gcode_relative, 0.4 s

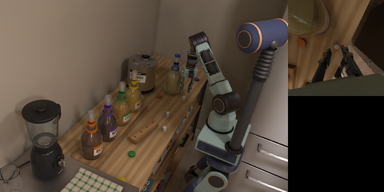R 369 -433 92, 1 1 -100, -79 -61 -1, 40. Base. Camera -106 1317 1219, 34 -75 -56, -88 -47 9

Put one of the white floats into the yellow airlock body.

G91 G1 X-0.4 Y0.4 Z-34.8
